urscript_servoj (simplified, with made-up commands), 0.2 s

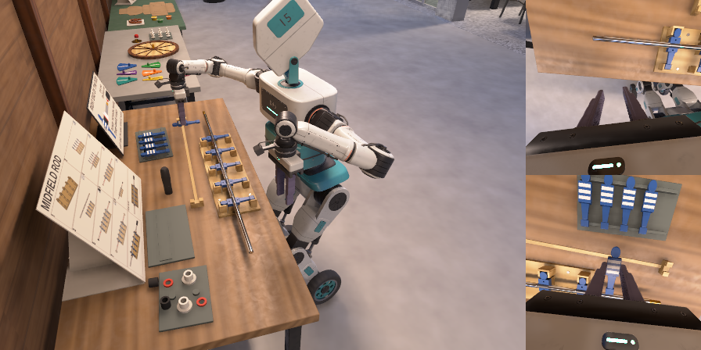R joints 85 71 -66 106 -87 109 47, 413 -384 111, 1 -1 -100, -20 -98 1, 31. L joints 132 81 -102 111 -72 115 33, 340 410 187, 0 0 -100, 0 -100 0, 44. Torso joints 288. Base. Camera 870 1260 994, -38 -72 -59, -88 48 -2
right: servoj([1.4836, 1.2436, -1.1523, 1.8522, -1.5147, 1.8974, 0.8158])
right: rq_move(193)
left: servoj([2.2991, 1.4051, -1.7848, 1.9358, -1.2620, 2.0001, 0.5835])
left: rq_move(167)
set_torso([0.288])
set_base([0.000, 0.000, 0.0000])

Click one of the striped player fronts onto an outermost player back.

right: servoj([1.4759, 1.2564, -1.1305, 2.0262, -1.4333, 1.8957, 1.0093])
right: rq_move(212)
left: servoj([2.2996, 1.4059, -1.7845, 1.9369, -1.2624, 2.0000, 0.5836])
